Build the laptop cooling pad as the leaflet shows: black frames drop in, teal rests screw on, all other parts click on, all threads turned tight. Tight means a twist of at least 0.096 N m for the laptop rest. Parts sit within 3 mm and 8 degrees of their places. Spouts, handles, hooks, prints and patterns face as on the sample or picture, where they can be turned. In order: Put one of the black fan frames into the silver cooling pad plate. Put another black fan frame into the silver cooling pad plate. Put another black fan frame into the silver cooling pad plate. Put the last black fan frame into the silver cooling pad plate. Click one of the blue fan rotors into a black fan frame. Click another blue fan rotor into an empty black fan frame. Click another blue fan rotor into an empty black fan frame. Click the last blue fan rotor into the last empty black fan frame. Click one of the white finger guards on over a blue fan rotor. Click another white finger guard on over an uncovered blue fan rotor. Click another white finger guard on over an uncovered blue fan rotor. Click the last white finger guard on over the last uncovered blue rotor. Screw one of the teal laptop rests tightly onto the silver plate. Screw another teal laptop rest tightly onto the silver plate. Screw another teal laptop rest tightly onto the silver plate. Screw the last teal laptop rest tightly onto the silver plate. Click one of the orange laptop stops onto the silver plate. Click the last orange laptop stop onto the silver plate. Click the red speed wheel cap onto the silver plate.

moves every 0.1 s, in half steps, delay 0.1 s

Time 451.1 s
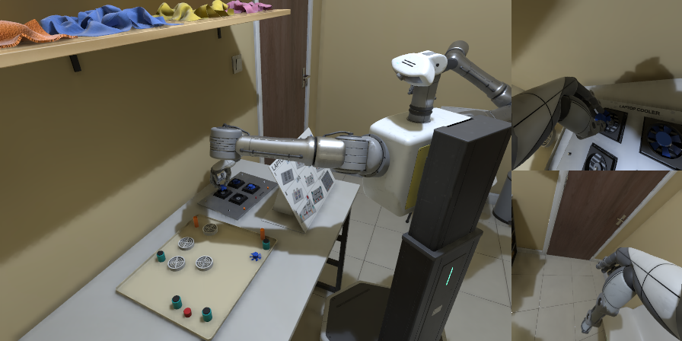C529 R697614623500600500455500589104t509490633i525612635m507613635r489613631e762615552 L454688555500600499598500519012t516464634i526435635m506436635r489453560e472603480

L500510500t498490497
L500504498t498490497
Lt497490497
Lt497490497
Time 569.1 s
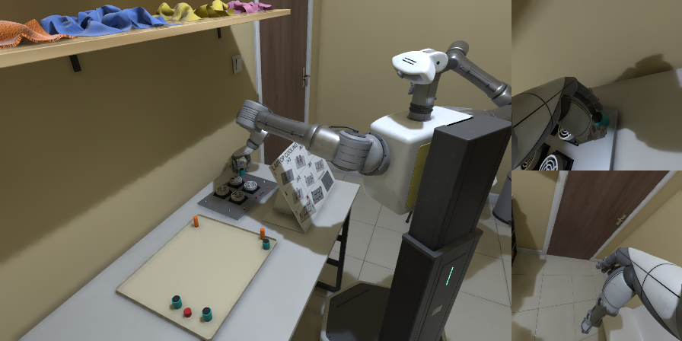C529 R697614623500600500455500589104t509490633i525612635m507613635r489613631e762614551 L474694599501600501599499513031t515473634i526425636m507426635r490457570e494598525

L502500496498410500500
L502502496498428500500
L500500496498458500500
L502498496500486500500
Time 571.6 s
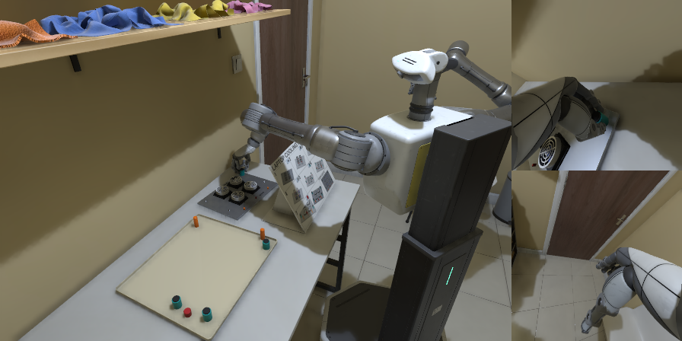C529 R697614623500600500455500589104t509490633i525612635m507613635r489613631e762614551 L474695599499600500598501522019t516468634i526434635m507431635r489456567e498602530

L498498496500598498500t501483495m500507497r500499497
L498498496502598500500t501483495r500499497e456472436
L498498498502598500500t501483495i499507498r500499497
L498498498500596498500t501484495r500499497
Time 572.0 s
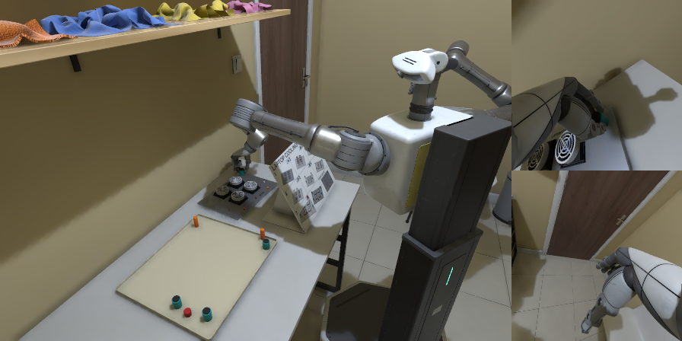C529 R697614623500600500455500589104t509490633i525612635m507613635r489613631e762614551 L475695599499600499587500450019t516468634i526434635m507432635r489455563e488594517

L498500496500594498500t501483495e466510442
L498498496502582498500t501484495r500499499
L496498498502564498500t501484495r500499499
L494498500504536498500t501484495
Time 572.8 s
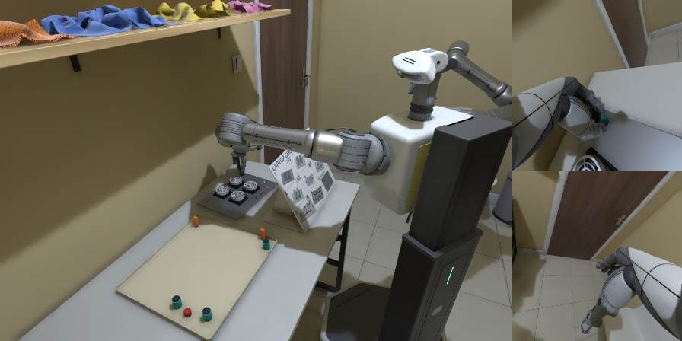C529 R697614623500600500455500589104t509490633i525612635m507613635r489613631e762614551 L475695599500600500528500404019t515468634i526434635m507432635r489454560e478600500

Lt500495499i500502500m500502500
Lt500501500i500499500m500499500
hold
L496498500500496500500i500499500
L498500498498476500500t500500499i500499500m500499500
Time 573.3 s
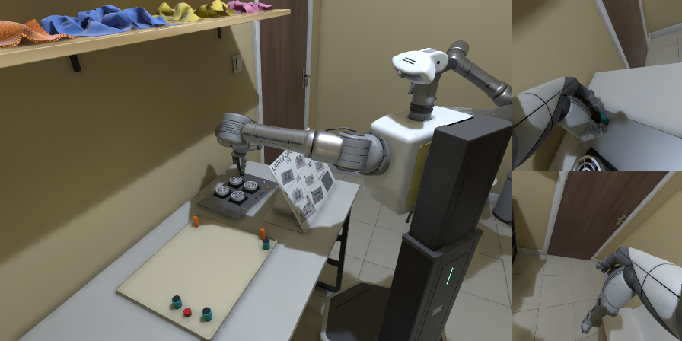C529 R697614623500600500455500589104t509490633i525612635m507613635r489613631e762614551 L475695599500600500528500404022t515470634i526433635m507431635r489454560e478600500

L500500496498454500500t500501500i500497500m500497500
L500498498500432500500t499504500i499493500m500495500r500501503e528470550
L498496500500412502500i499492499r500501506
L498496500500400502500t500502500i499495500r500501507
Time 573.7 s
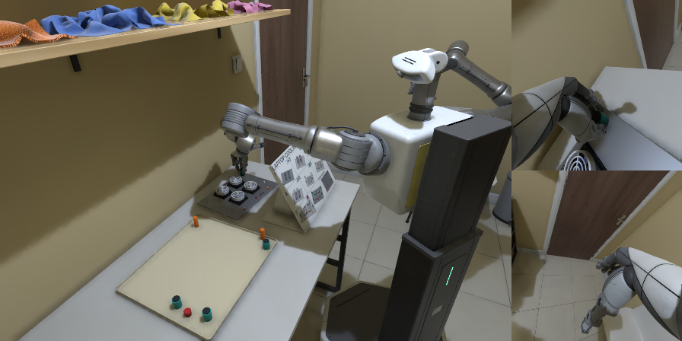C529 R697614623500600500455500589104t509490633i525612635m507613635r489613631e762614551 L474695599501600500556499417026t515472634i526430635m507428635r489454561e482594507

L498496500500396502500i500498500r500501506
L500500500498396502500r500501505
L502500498498396502500r500501504
L502500498498396502500
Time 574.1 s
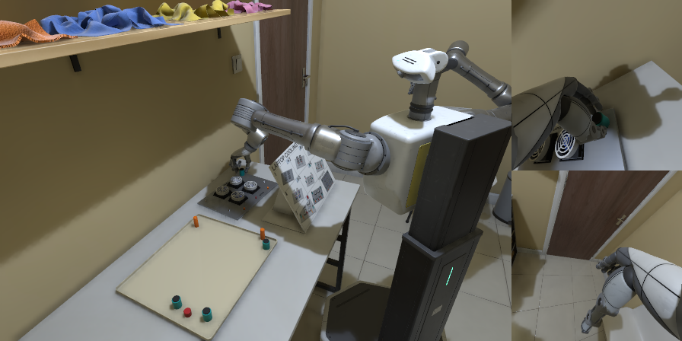C529 R697614623500600500455500589104t509490633i525612635m507613635r489613631e762614551 L474694599501600501598499478032t515474634i526425635m507426635r489456569e490595520

L502500496498396500500
L502500496498406500500
L502500496498422500500
L502498498500448500500
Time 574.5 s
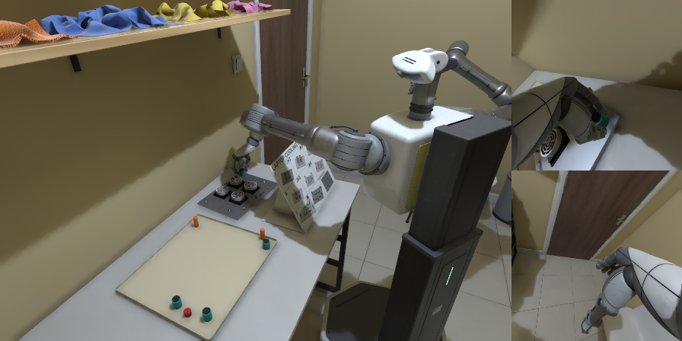C529 R697614623500600500455500589104t509490633i525612635m507613635r489613631e762614551 L474694599500600500586500551032t515474634i526425635m507426635r489456571e502606534

L502500496500478500500
hold
hold
hold
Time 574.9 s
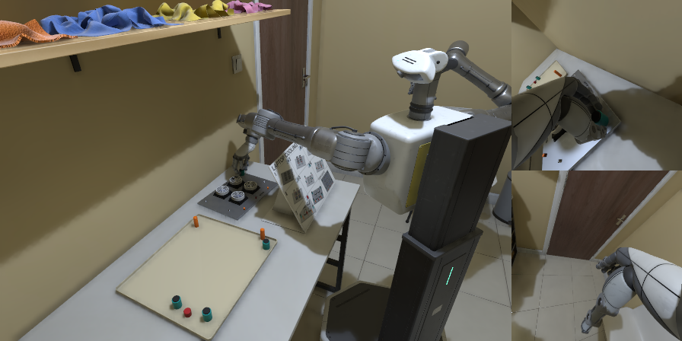C529 R697614623500600500455500589104t509490633i525612635m507613635r489613631e762614551 L474695599500600500572500569032t515474634i526425635m507426635r489456571e507611538

L500498496500500500500t500497500i500503500m500502500
L500498494t501496500i500506500m500504500
Lt501496500i500505500
Lt501496500i500505500m500504500
Li500505500m500504500
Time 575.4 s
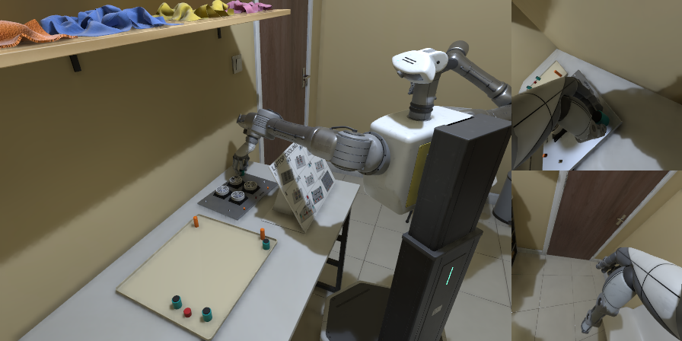C529 R697614623500600500455500589104t509490633i525612635m507613635r489613631e762614551 L474695599500600500572500569025t515470634i526429635m507429635r489456571e506611538

Lt500499500m500504500
L500498496500506500500t500498500i500501500m500501500
L502498496500518500500t501491498i499504499m500502499r500500498
L502500498500540500500t501484495i499506497m499505497r500500497
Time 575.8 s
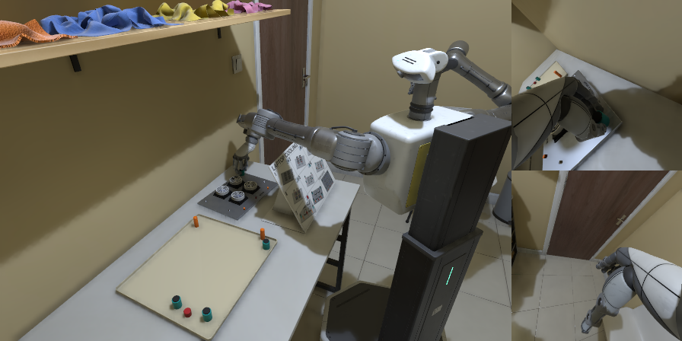C529 R697614623500600500455500589104t509490633i525612635m507613635r489613631e762614551 L474694599500600500573500568022t515470634i526432636m507432635r489456571e506610537

L500498498500560500500t501483495i498508497m499506497r500500497
L498498496500580500500t501484495i498510497m500508497r500500497
L498498496502592500500t501484496r500500497
L498498496502596500500t501484496r500500497
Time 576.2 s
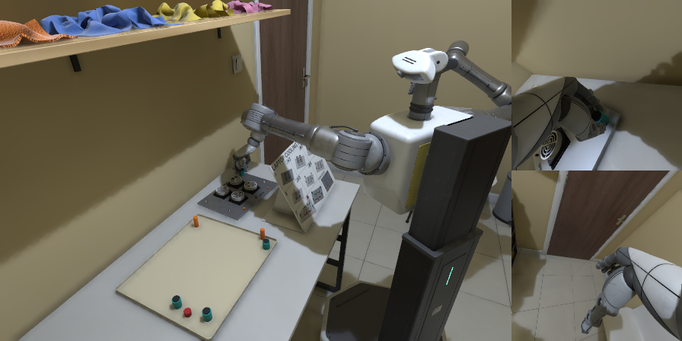C529 R697614623500600500455500589104t509490633i525612635m507613635r489613631e762614551 L475695599500600499595500531019t516467634i525431635m506432634r489456568e498602530

L498498498500598498500t501484495r500500497
L500498498500598498500t501484495r500499497
L500498498500598500500t501484495r500499497e460484436
L500500498502598498500t501484495r500499497
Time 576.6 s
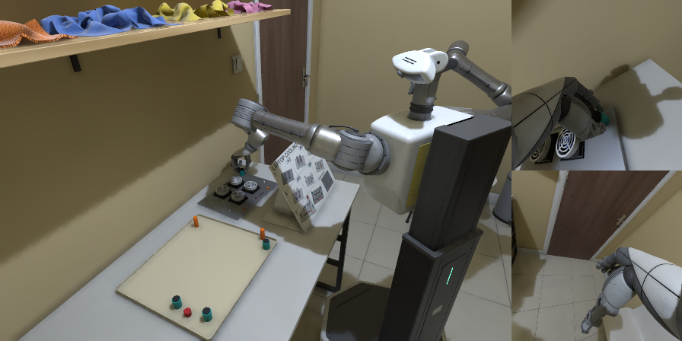C529 R697614623500600500455500589104t509490633i525612635m507613635r489613631e762614551 L474695599500600499591500459019t516467634i525432635m507432635r489456564e488594517

L500500496500594498500t501484495r500499498e468506444
L500500496502580498500t501484495
L500500498502564498500t501485495r500498499
L500498498502538498500t500485495i499510497
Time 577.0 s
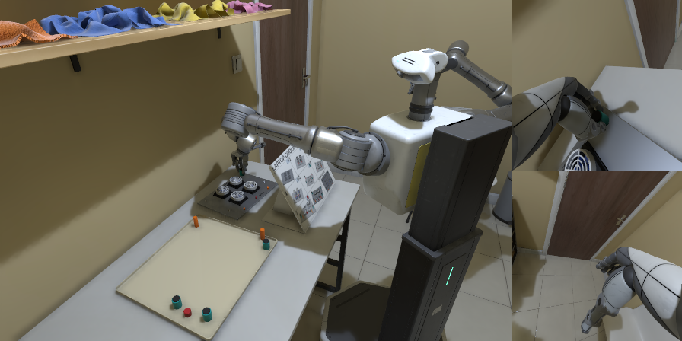C529 R697614623500600500455500589104t509490633i525612635m507613635r489613631e762614551 L475695598499600499544499410019t516467634i525432636m507432635r489454561e481595505

Lt500485495
L500498500502502498500t500484495
Lt500484495
Lt501483495
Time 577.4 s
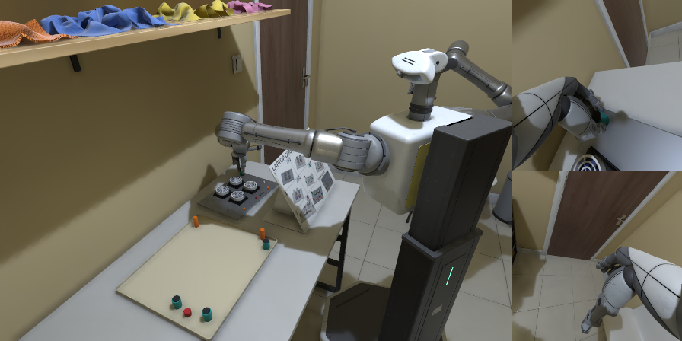C529 R697614623500600500455500589104t509490633i525612635m507613635r489613631e762614551 L474695598500600500528500404019t516468634i526432635m507432635r489453560e478599500

Lt500487496i499507498m499505498
Lt500495499i499503499m500502499
Lt500501500i500499500m500499500
hold
L502498496500496500500i500499500m500499500
L502500496500478500500t500500499i500499500m500499500
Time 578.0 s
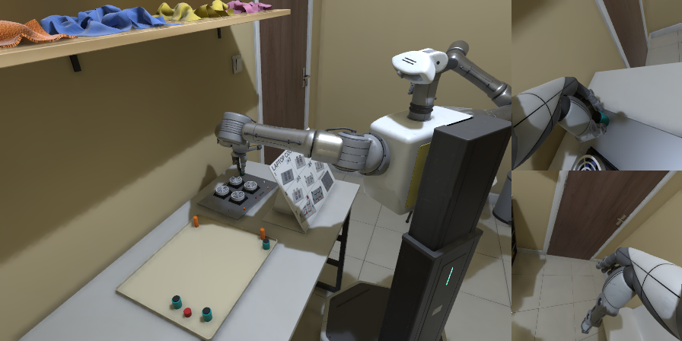C529 R697614623500600500455500589104t509490633i525612635m507613635r489613631e762614551 L474695599500600500528500404022t515470634i526431635m507431635r489453560e478600500

L502500496500456500500t500502500i500497500m500497500
L502498498498434500500t499504500i500496500m500495500e528472550
L500496500498412502500
L496496500500400502500t500502500
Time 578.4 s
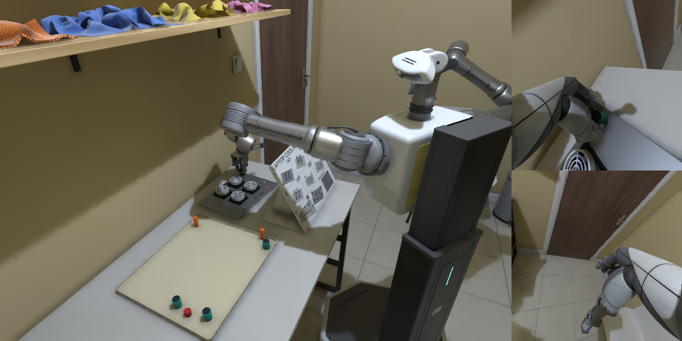C529 R697614623500600500455500589104t509490633i525612635m507613635r489613631e762614551 L475695598501600500556499417027t515471634i526428636m507427635r489453560e482593507

L498496500500396504500i500498500r500502504
L500498498498396502500r500501505
L500498498498396502500r500501506
L500498496498396502500r500501506
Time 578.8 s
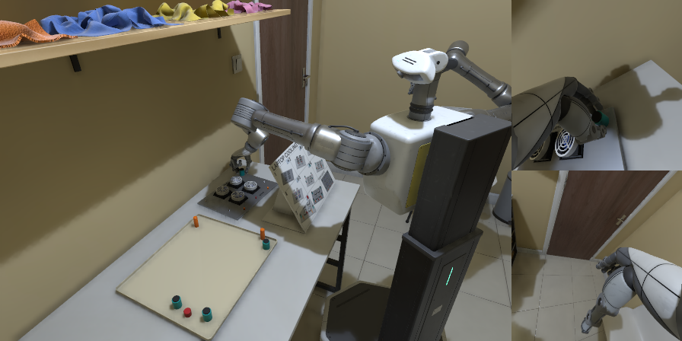C529 R697614623500600500455500589104t509490633i525612635m507613635r489613631e762614551 L474695599501600501598499478031t515473634i526426636m507425635r489454563e491595520

L502500496498398502500
L502500498498408500500r500502504
L502500498498422500500
L502500496500448500500r500501502
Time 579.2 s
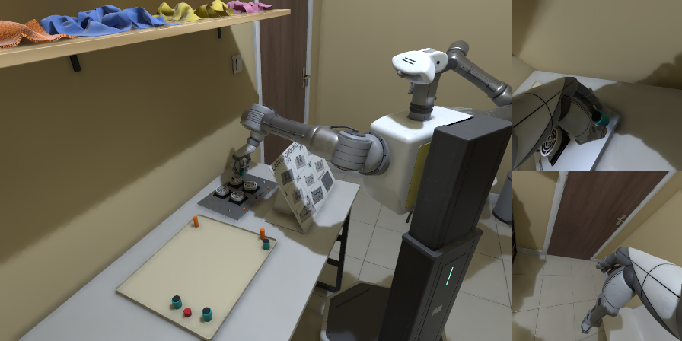C529 R697614623500600500455500589104t509490633i525612635m507613635r489613631e762614551 L474695599500600500586500550032t515473634i526425636m507425635r489456569e502605534

L502500494500478500500
hold
hold
L498498498
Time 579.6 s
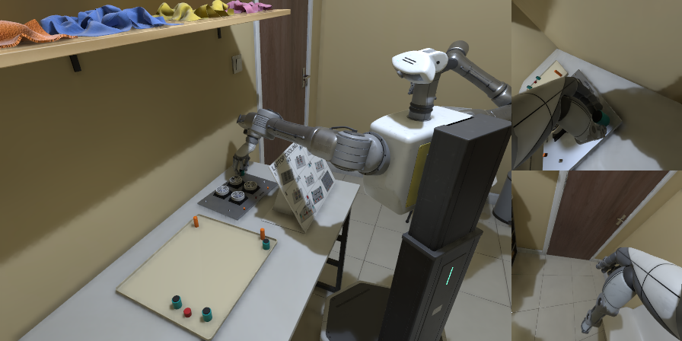C529 R697614623500600500455500589104t509490633i525612635m507613635r489613631e762614551 L475695598500600500572500570032t515473634i526425636m507425635r489457571e506611537

hold
hold
Lt500498501i499504500m500503501
L496498498500498500500t501495501i499506500m500506501
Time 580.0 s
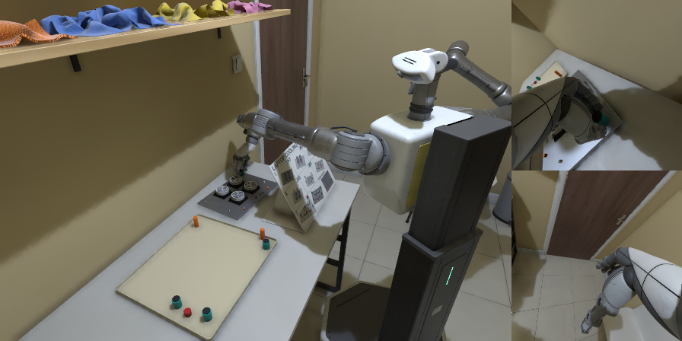C529 R697614623500600500455500589104t509490633i525612635m507613635r489613631e762614551 L475695599500600500572500569032t515473634i526425636m507425635r489457571e506611538

Lt501496500m500505500
L500500496500500500500t501495500i500506500m500506500
L500498496t500499500i500502500m500502500
Lt500493499i500503499m500504499r500500499
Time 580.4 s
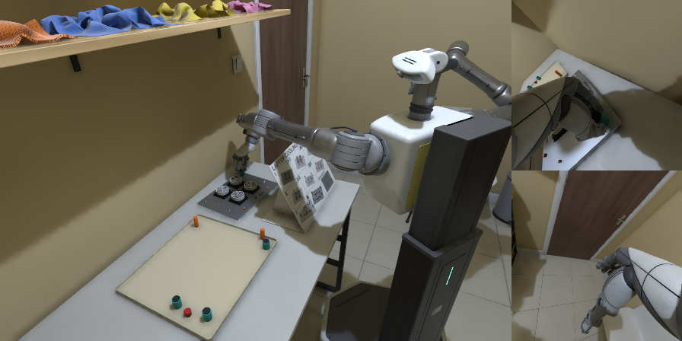C529 R697614623500600500455500589104t509490633i525612635m507613635r489613631e762614551 L474695599500600500572500570023t515469634i525431636m507430636r489457571e507611538

L500498496500508500500t501486496i499505498m499506497r500500497
L500500496500518500500t502482494i499507497m499508496
L500498496502540500500t501483495r500500497
L498496496502562500500t501482495i499509498m500509497r500500497
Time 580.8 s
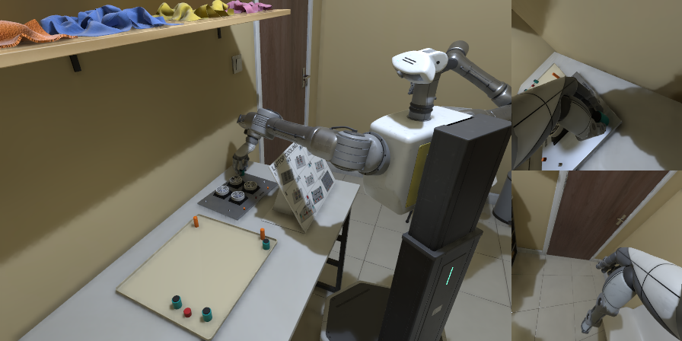C529 R697614623500600500455500589104t509490633i525612635m507613635r489613631e762614551 L474695599500600499576500565019t516468634i525432635m506432635r489457569e505610537

L498498496500580500500t501483495r500500497
L498498496500592500500t501483495i499508498r500500497
L498498498500598500500t501482495m500508497r500499497
L498498498500600500500t501482495r500499497e456462440
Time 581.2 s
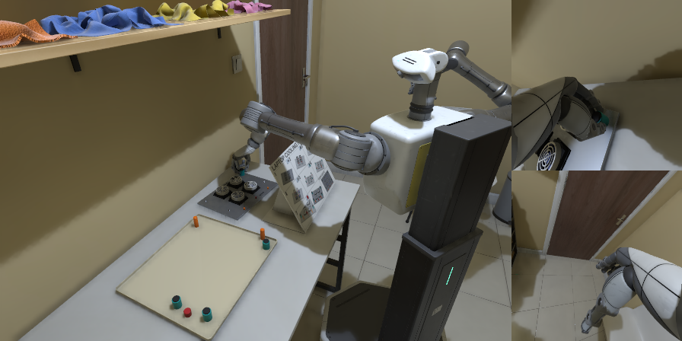C529 R697614623500600500455500589104t509490633i525612635m507613635r489613631e762614551 L474695599500600500599500513019t515468634i526433635m507433635r489457565e496599527

L498498496500598498500t501482495r500499497
L498498496500598498500t501482495
L498498496502594498500t501482495r500499498
L498500496502588498500t501482495
